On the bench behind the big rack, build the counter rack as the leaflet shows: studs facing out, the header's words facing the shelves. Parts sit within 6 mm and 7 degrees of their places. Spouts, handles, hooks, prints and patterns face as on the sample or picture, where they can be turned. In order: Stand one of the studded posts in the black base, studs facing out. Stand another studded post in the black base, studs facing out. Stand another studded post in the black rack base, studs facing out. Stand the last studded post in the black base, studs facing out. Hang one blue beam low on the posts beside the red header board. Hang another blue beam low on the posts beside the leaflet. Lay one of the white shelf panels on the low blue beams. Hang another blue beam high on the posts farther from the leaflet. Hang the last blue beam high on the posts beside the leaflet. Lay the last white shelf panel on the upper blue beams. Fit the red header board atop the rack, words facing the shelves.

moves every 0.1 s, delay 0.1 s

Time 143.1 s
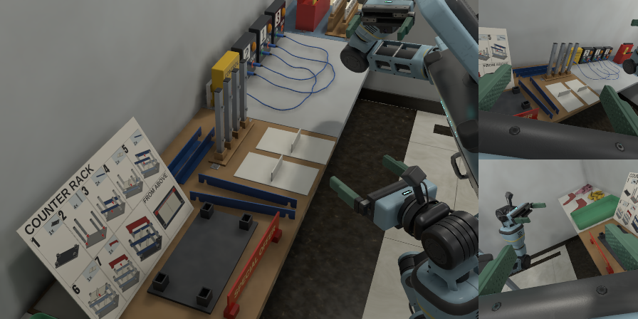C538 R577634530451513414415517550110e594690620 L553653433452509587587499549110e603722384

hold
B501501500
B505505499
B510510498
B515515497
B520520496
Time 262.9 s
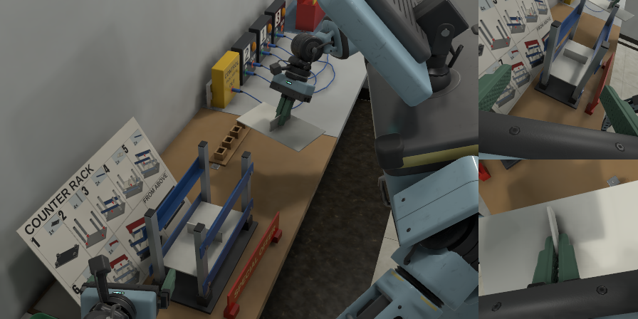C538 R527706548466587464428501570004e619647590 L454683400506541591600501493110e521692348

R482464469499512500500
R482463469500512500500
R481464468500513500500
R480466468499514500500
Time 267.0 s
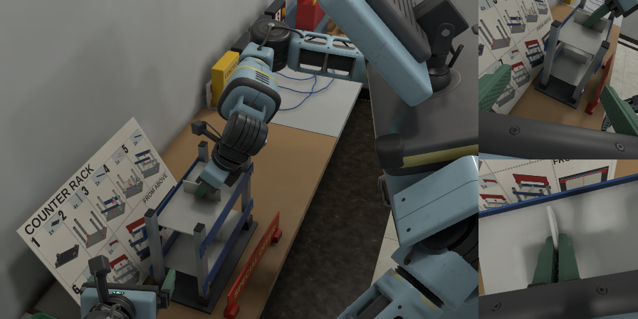C538 R478697467455587519538500592004e518640531 L454683400506541591600501493110e521692348

R500510500
R500506500
R500502500
R501502500
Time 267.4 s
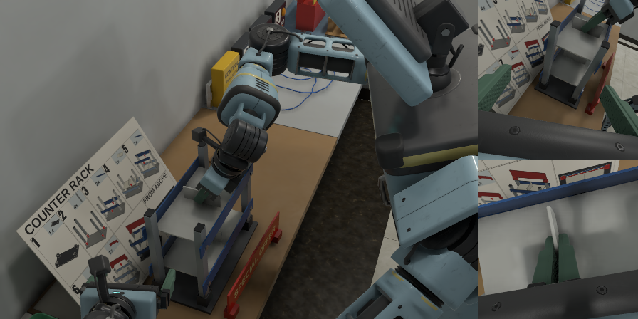C538 R478701467454587519538500592004e517642531 L454683400506541591600501493110e521692348

hold
hold
R500502500500500499530
hold
hold
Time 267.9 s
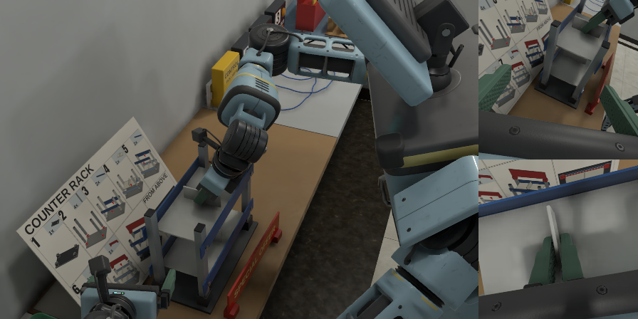C538 R478701466455587519538499592016e517642530 L454683400506541591600501493110e521692348

R500501500
hold
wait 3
R501496499
R503490498500500501500
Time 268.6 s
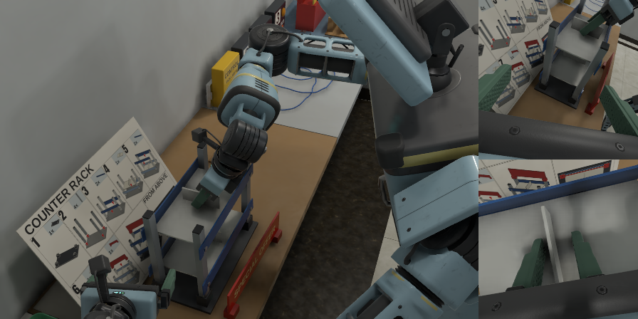C538 R478701467455587519538499592034e517642530 L454683400506541591600501493110e521692348

R505483497500499501500e501487500
R507480497500498500503
R509478497501496500500
R510480497501493500500
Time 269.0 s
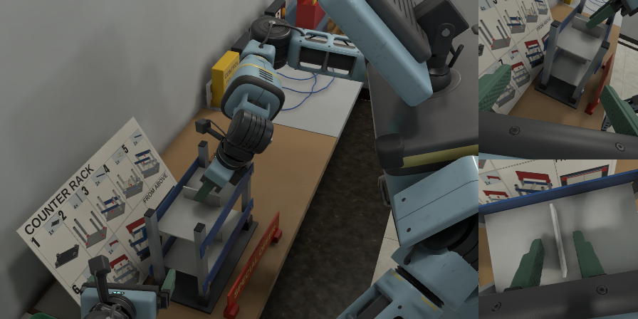C538 R480693465454587518536500593037e518638530 L454683400506541591600501493110e521692348

R510485496501489501500
R511491496502486501505
R511495497502485501500
R510498497502485502503
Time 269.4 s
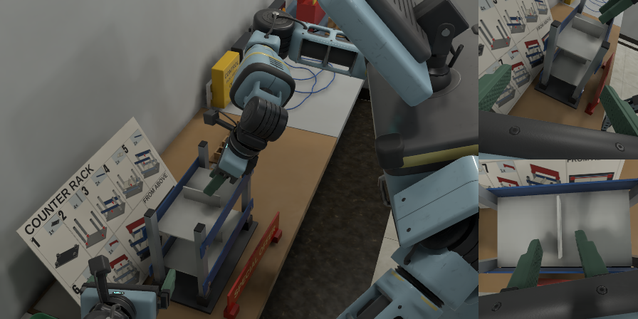C538 R485688464450586512519498598042e519634533 L454683400506541591600501493110e521692348

R510500496502484502500
R511501496501484501503
R511501496501484501500
R511501496501484502503e504498509
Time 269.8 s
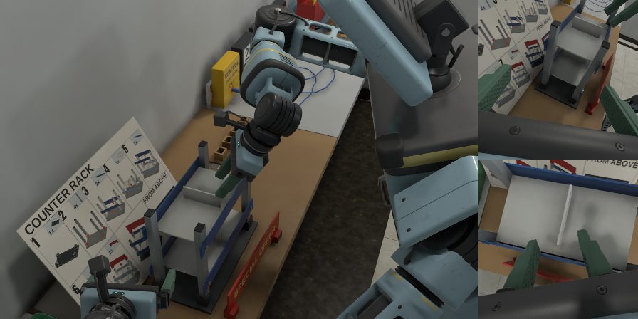C538 R490688462446584501495496600048e520633537 L454683400506541591600501493110e521692348

R511501496501484502500e505496509
R511501496501484502500
R512501496501485502500
R512503496501485502500
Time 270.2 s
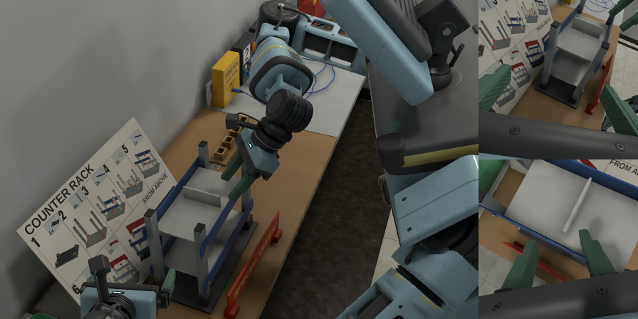C538 R495688460445583489471493595051e522632542 L454683400506541591600501493110e521692348

R511502496501484502500
R512501496500484502503
R512501496500484502500
R512501496500484502500
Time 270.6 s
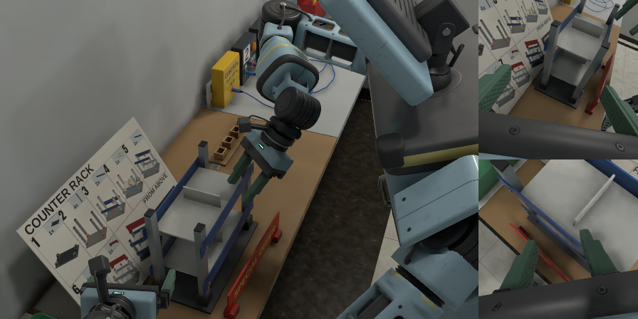C538 R500689458446581476449491586054e524634547 L454683400506541591600501493110e521692348

R512502496500485502500
R512504495500485502500e505502510
R512509495499485502500e505505510
R513516496499485502500e504511510
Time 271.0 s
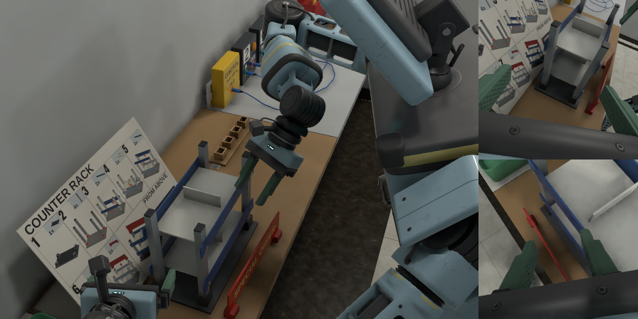C538 R505690456451579464431489571054e527635551 L454683400506541591600501493110e521692348

R514526496499485502500e503520509
R514535496499485502500e503527507
R512542496499487502500e503532505
R510547497500489501500e502535503
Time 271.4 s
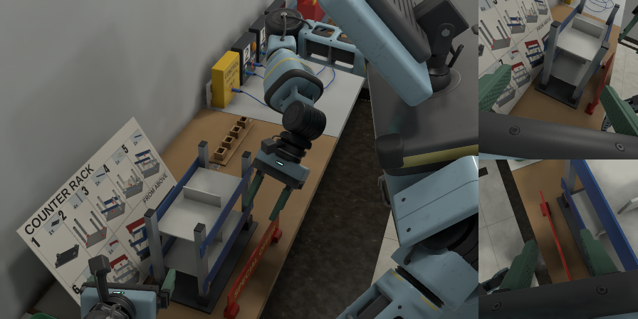C538 R511703454458577452417488554054e528643555 L454683400506541591600501493110e521692348

R506543498500492501500e503531502
R504537499499494501500e504525502
R501526500499496501500
R500518501
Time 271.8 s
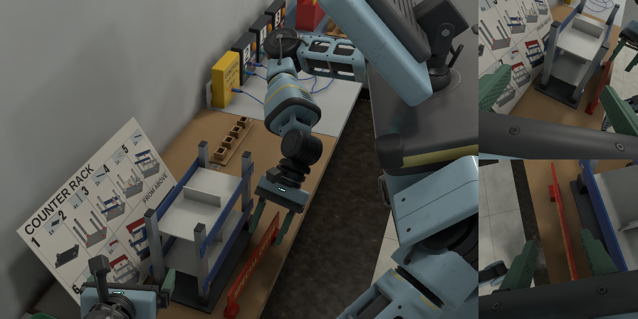C538 R514720453463576447411487544054e530656556 L454683400506541591600501493110e521692348

R499508501
hold
hold
R498502499
R497506498
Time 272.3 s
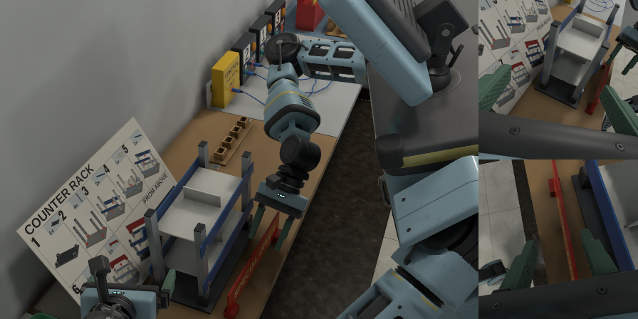C538 R514723453463576447411487543054e530660557 L454683400506541591600501493110e521692348

R495511496
R494515495
R494518494
R494517493e497509491
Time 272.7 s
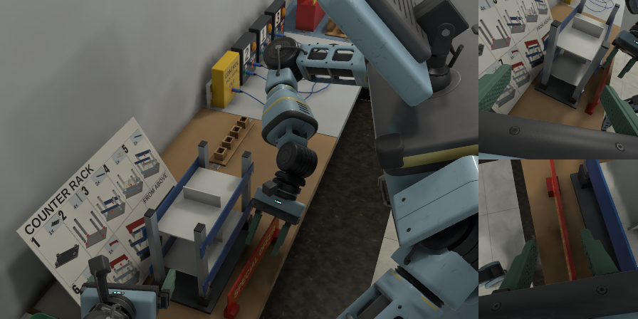C538 R512728452463576447411487543054e530663555 L454683400506541591600501493110e521692348

R495513495
R497508497
hold
hold
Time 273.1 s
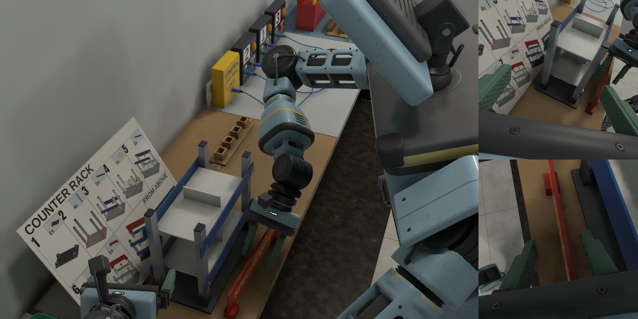C538 R510734450463576447411487543054e529667552 L454683400506541591600501493110e521692348

R500500500500500500460
R500500500500500500460
R500500499500500500460
R500500500500500500462
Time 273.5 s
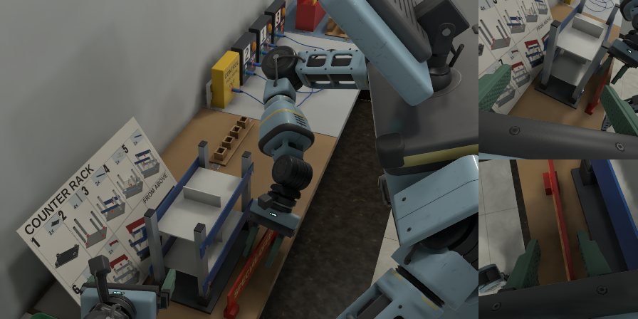C538 R510734450463576447411487543038e529667552 L454683400506541591600501493110e521692348

R500500500
hold
hold
hold
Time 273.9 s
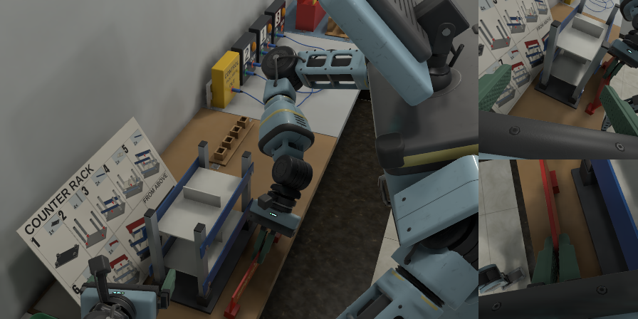C538 R510734450463576447411487543005e529667552 L454683400506541591600501493110e521692348

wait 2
R500497500
R500492500
R501484500
R502476499e496482501
R503465498e494474500
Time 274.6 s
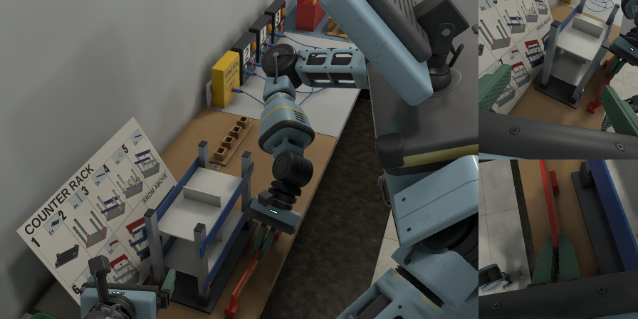C538 R510731450463576447411487543005e529665552 L454683400506541591600501493110e521692348

R504458498e495469500
R503452499e497464501
R500449500e499459502
R496449501e502458504
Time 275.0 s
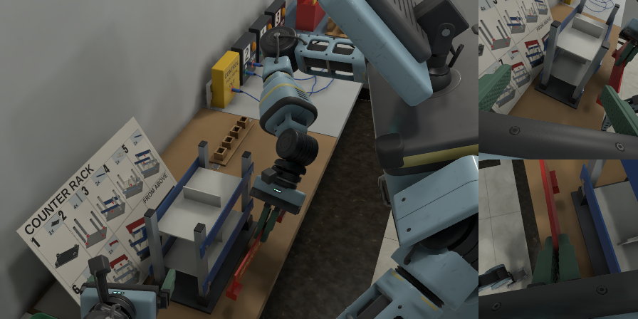C538 R511713449463576447411487543005e527652553 L454683400506541591600501493110e521692348

R492449502e506458505
R489449504500499499500e510459506
R488450505e513462508
R486452507e514468507
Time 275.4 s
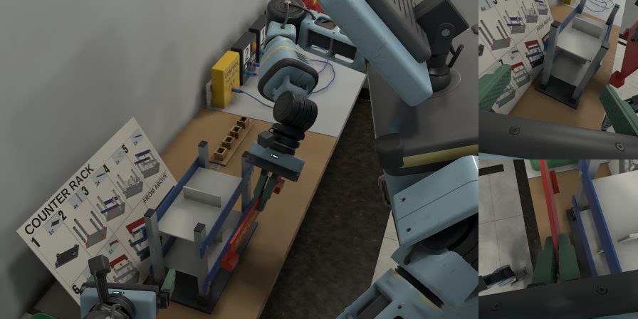C538 R508690450464576447411487543005e529633555 L454683400506541591600501493110e521692348

R483454508499500499500e514474507
R476464510499499498500e511485507
R469473512499499498500e508495509
R462484516498499497500e503507507
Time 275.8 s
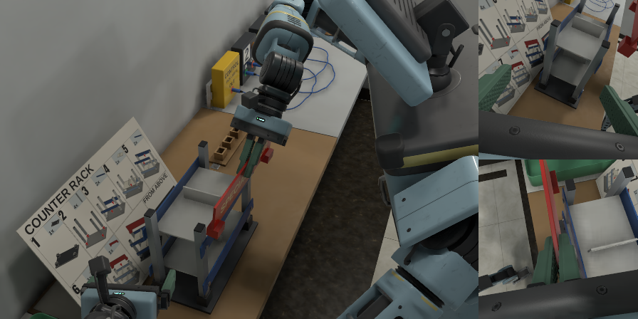C538 R500671454466577446410489542005e535622558 L454683400506541591600501493110e521693348

R457495519498498496500e499513505
R454501520498498496500
R454502520499499497500
R460504517499499497500
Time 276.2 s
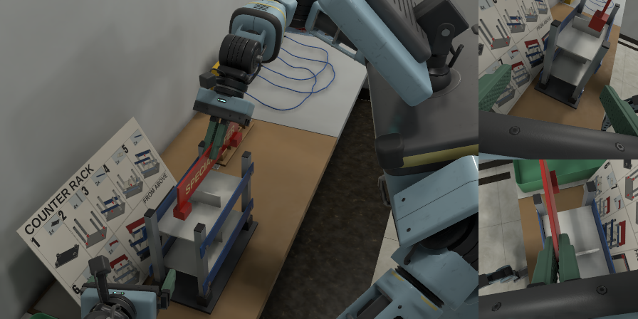C538 R482667462471577443408496540005e535626560 L454683400506541591600501493110e521692348

R467505514498498497500
R476505510
R485504507
R493502503
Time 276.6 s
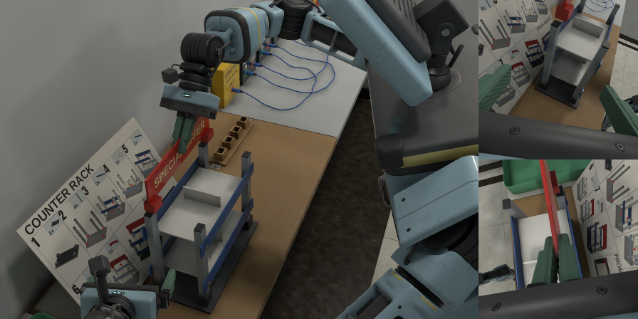C538 R467669468476577440407501538005e531633558 L454683400506541591600501493110e521692348

hold
hold
hold
R500500500500501499500
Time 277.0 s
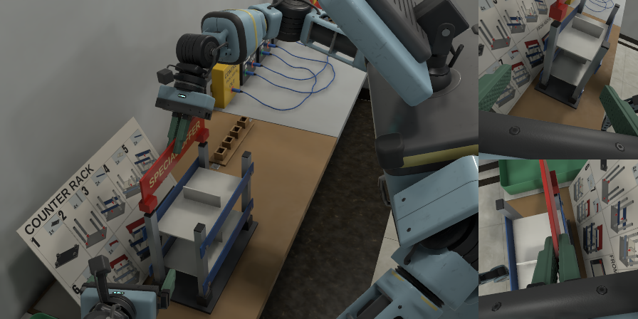C538 R466670469476577441407500538005e531634557 L454683400506541591600501493110e521692348

R500502500499501498500
R500505499
R501507499500500500500
R501507499
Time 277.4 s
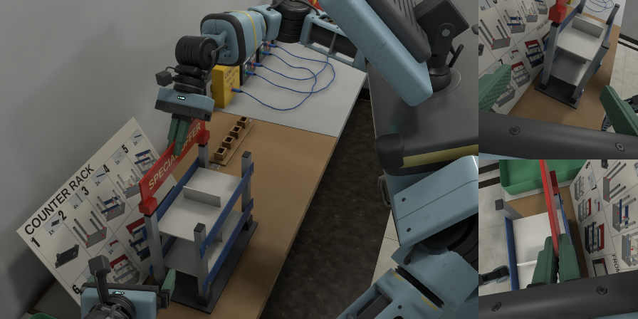C538 R465672469477577440408502539005e531634557 L454683400506541591600501493110e521692348

R501507499500500501500
R501508500
R500509501
R500509500
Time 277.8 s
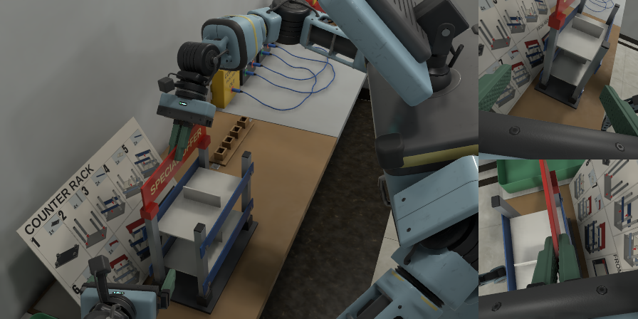C538 R466675468476577440408501539005e531636558 L454683400506541591600501493110e521692348

R500508500
R500505500
R500503500
hold
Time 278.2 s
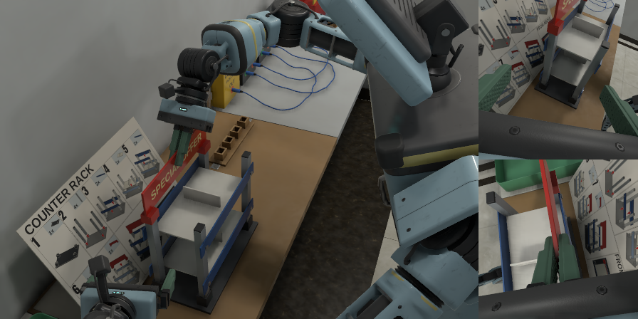C538 R466678468476577440408501539005e531637558 L454683400506541591600501493110e521692348

hold
R500502500500500500530
hold
hold
R500499500
